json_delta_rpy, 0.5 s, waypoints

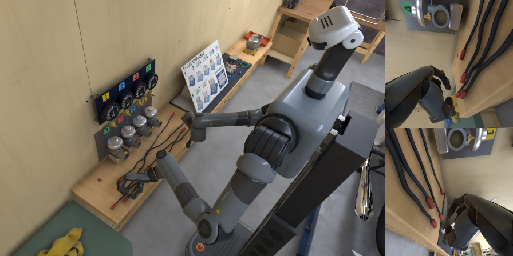R 521 -145 42, 10 -76 -64, 97 -7 24, 7, tips 17 30 108, 25 63 109, 6 44 75, -13 40 67. L 453 403 42, -9 76 -65, -92 -32 -24, 7, tips 17 -30 108, 25 -62 109, 6 -44 75, -13 -40 67. Base. Camera 10 736 1039, 35 -60 -72, -78 -61 14

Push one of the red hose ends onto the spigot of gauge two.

{"right": {"position": {"x": -2.7, "y": -2.0, "z": -18.8}, "rotation": {"roll": -0.1, "pitch": 0.1, "yaw": 0.7}, "thumb": {"thumb_x": -0.2, "thumb_y": 0.0, "thumb_z": 0.1}, "index": {"index_x": 0.0, "index_y": -0.7, "index_z": 0.1}, "middle": {"middle_x": 0.0, "middle_y": -0.2, "middle_z": 0.4}, "ring": {"ring_x": 0.0, "ring_y": 0.0, "ring_z": 0.1}}, "left": {"position": {"x": -2.8, "y": -0.3, "z": -18.7}, "rotation": {"roll": 0.0, "pitch": 0.0, "yaw": -0.5}, "thumb": {"thumb_x": -0.2, "thumb_y": 0.0, "thumb_z": 0.1}, "index": {"index_x": 0.1, "index_y": 0.3, "index_z": 0.5}, "middle": {"middle_x": 0.0, "middle_y": 0.0, "middle_z": 0.1}, "ring": {"ring_x": 0.0, "ring_y": 0.2, "ring_z": 0.4}}, "base": {"forward": -0.2, "left": 0.0, "turn_left": 0.0}}
